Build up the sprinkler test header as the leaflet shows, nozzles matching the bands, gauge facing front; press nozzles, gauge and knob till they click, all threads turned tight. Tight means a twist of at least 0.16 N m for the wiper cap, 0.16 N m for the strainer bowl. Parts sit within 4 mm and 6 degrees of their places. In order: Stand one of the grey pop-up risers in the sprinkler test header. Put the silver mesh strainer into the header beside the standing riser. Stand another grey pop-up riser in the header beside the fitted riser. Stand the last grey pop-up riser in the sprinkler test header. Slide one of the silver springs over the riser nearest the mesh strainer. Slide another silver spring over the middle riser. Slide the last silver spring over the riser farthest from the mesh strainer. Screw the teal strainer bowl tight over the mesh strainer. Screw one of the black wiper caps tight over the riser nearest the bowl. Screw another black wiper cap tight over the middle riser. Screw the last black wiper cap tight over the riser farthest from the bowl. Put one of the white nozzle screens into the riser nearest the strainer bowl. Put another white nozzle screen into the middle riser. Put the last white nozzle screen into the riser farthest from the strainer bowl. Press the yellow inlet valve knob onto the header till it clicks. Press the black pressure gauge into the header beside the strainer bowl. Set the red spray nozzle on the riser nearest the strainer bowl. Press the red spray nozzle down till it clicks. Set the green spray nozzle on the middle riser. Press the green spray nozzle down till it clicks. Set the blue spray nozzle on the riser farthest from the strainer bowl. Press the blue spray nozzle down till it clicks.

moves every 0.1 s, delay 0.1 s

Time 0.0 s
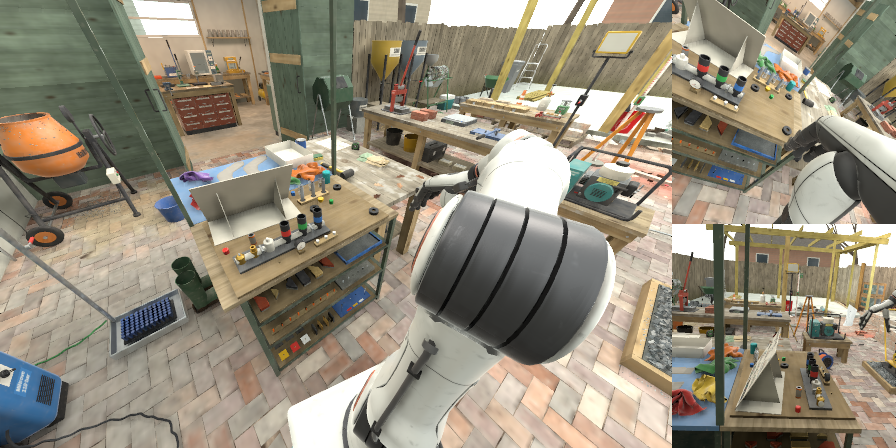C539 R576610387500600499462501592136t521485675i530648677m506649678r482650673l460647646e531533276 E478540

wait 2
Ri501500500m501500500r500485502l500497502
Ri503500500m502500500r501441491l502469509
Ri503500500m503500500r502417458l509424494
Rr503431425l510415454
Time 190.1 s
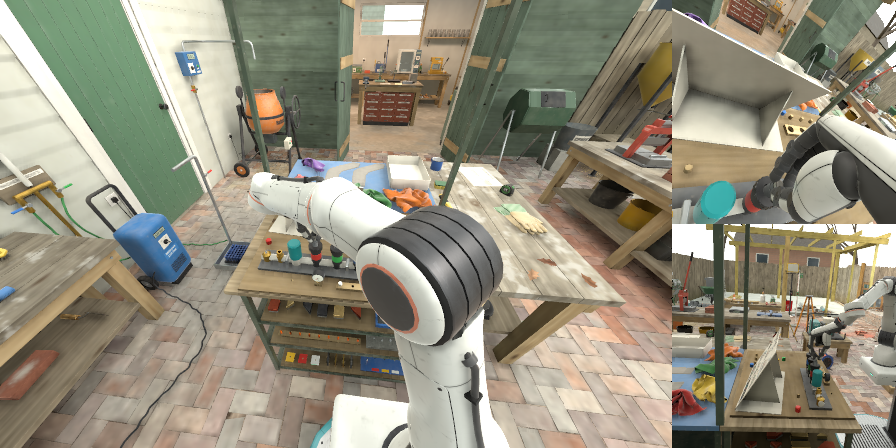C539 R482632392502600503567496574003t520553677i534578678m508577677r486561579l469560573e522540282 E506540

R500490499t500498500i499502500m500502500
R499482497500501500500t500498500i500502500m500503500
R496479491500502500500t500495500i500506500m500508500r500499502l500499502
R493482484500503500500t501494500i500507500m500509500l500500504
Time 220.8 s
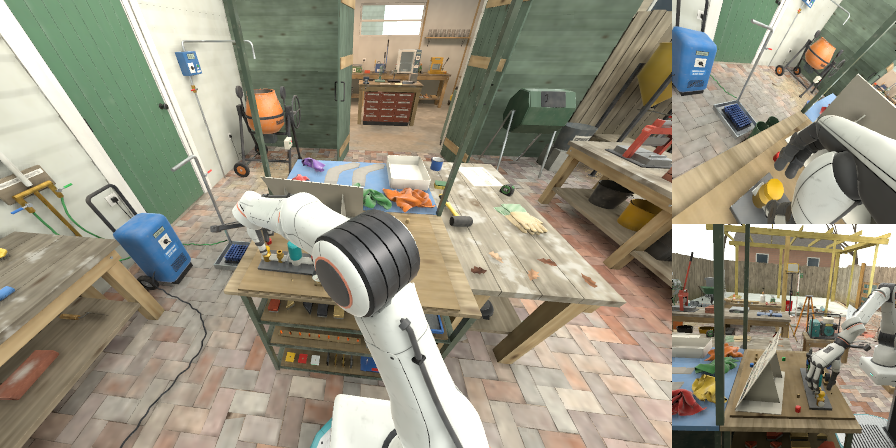C539 R433650399499600502473498596044t521534676i534599678m509599678r486557589l469556580e511550293 E506540

R501497498t501503500i500498500m500498500r500500504l501499504
R502491493501501500500t501504500i500495500m500495500r500500503
R505485486502502500500
R511483472504504500500t500503500i500499500m500499500
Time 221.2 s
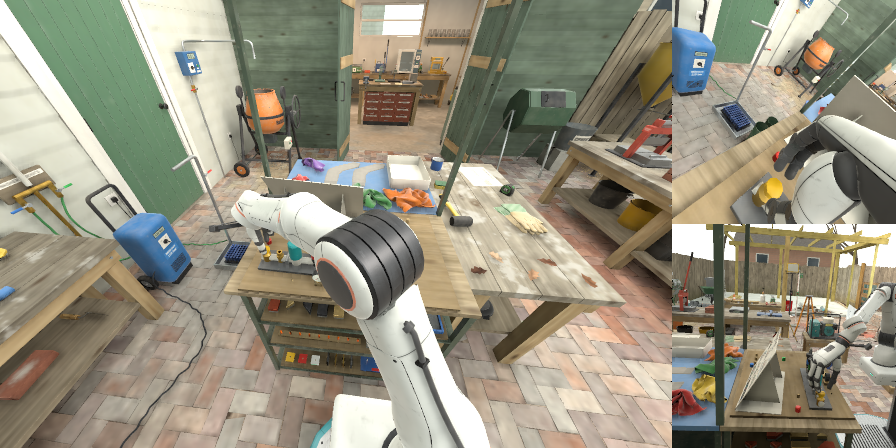C539 R434648397499600502474497596038t521537676i534596678m509596678r486557593l469556584e511549291 E506540

R518484459506506501500t501516496i499493498m500493497r500501497l501500498
R526488453507507500500t500499500i500499500m500499500r500500501l501500500
R534493454507509500500t501511497i499493498m500493498r500500498l501500499
R541497460508510500500t499493502i500503501m500503502r500500502l500500501
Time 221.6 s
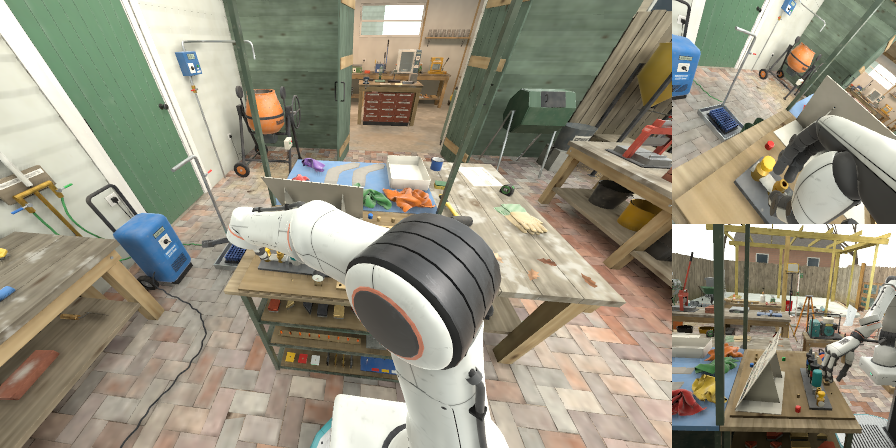C539 R442642381499599512483488598027t522544675i533592677m509592677r486557593l470556584e520540278 E506540

R546500468508510499500r500500501l500500501
R552503476508510499500
R554505485507510500500t500497501
R555509495507509500500
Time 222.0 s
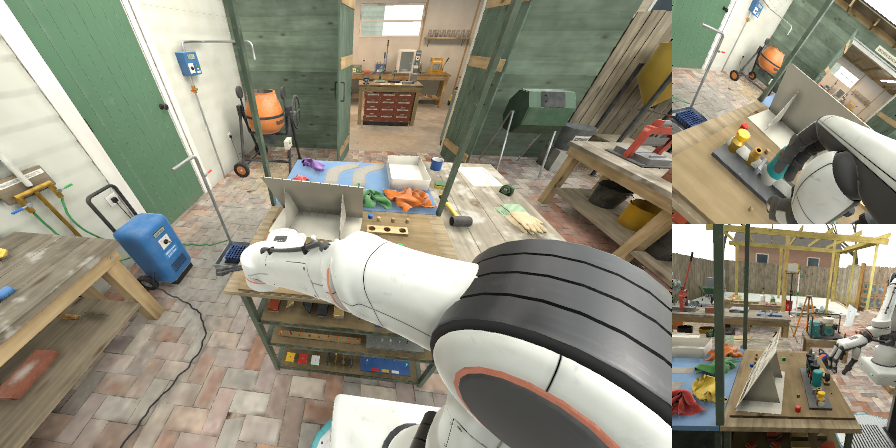C539 R462642369500597526497474597033t521540676i533594678m509594678r486557594l470555585e533534263 E506540

R552512502506508499500
R543514506504507499500
R533515508503505499500
R519513506502503499500
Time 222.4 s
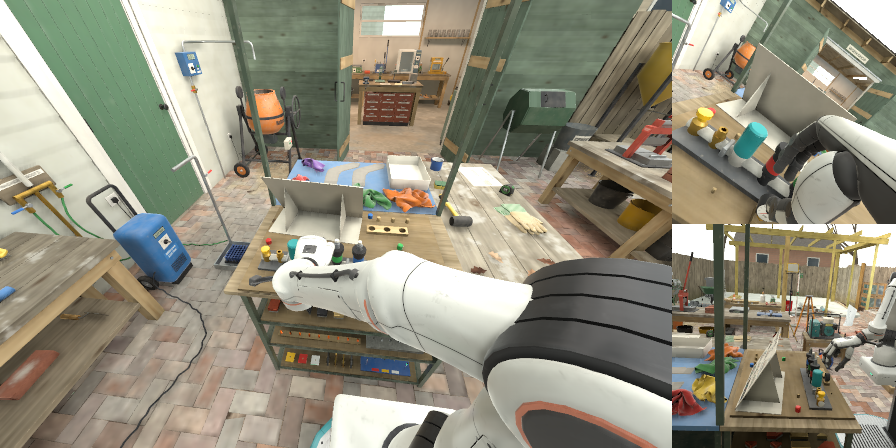C539 R482647371502594533508467594034t521539677i533594678m509594678r486557594l470555585e539533258 E506540

R509511503
hold
R502501500
hold
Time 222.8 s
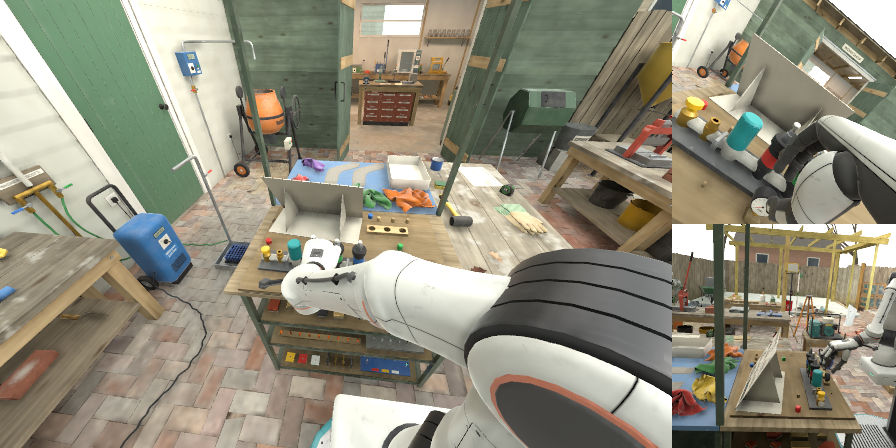C539 R486650372504594534509465593034t521539677i533594678m509594678r486557594l470555585e537533260 E506540

hold
R502507500500498500500
R503514502501496500500
R503519501501495500500
R502520500500496500500
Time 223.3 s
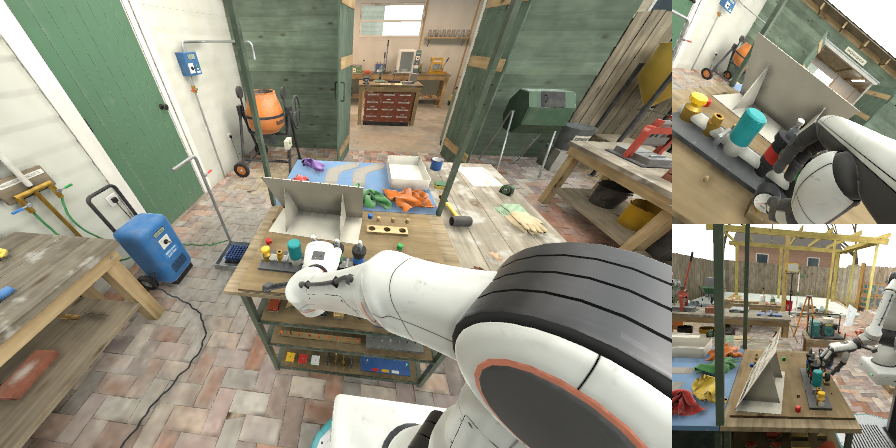C539 R486655373503594535505465593034t521539677i533594678m509594678r486557594l470555585e536533262 E506540

R501515499500498500500
R501509499
R501503500
R501501500
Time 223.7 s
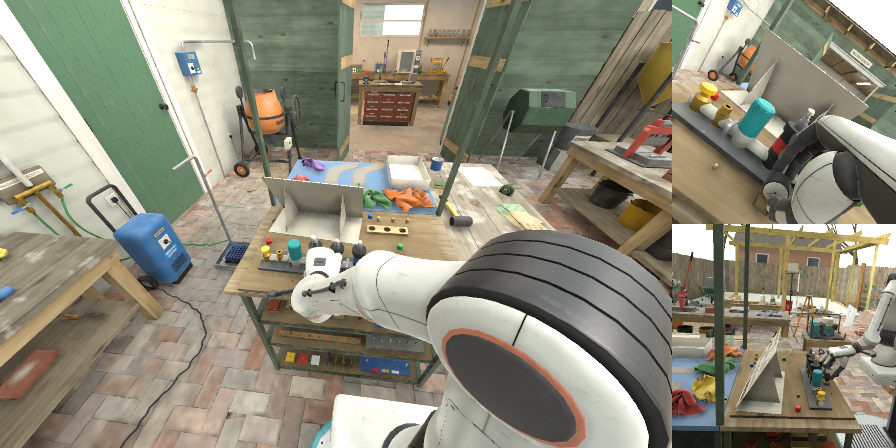C539 R486661372502594535502465594034t521539677i533594678m509594678r486557594l470555585e533534266 E506540

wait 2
Rt500505500i500496500m500495500
R501500499
Rt500505500i500495500m500494500
Rt500504500i500495500m500494500
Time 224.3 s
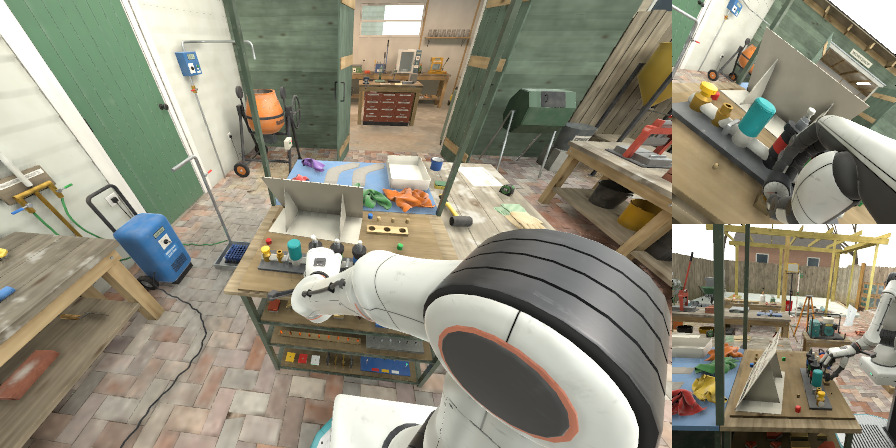C539 R486661373502594535503465594027t521543677i533591678m509590678r486557594l470555585e533534266 E506540

Rt500504500i500495500m500494500
Rt500504500i500495500m500494500
Rt500507498i500497499m500496498
Rt502523492i499490496m499490494r500500496l500500497
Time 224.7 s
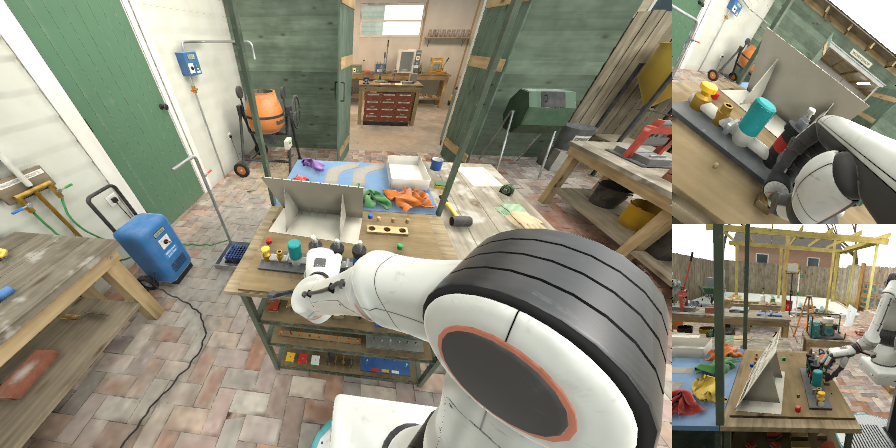C539 R486661372502594535503465594019t521545677i533586678m509584679r486557594l470555585e533534266 E506540

Rt504538485i497484494m499483491l501500496
R501498500t505542482i497481493m499481490r500500496l501501496
R501490500m499480491r500500496l501501496
R500481501r500500496
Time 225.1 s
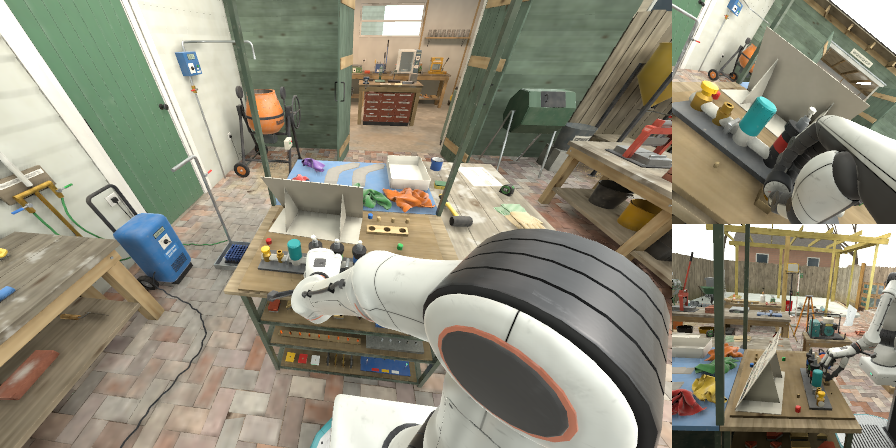C539 R486661372502594535502465594015t521548676i533585677m509583677r486557590l470556581e533534266 E506540

R495473500r500501496l501501497
R488469500501501500500t505541482r500501496l500501497
R474470501500502500500
R460472503500502500500r499501496l500501497
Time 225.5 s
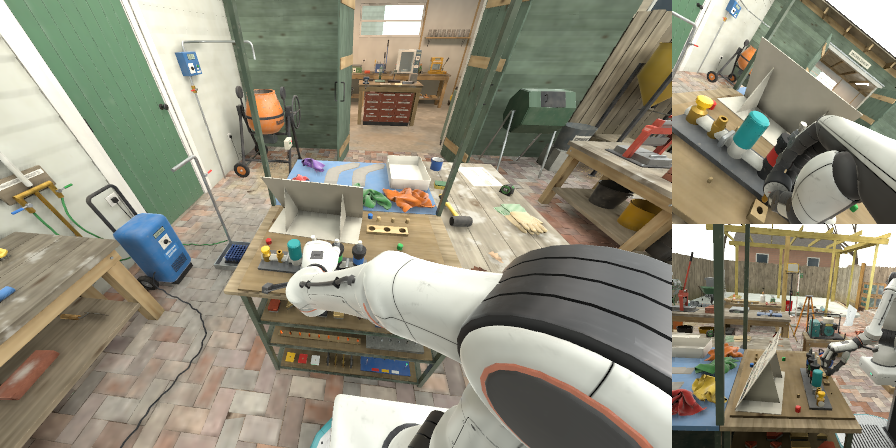C539 R483651372502594535503465593014t522547676i534584677m509583677r486558585l470557577e537533261 E506540

R452478507500502500500
R450483512500503500500
R451487519500503500500r500502498l500501498
R453489525500502501500
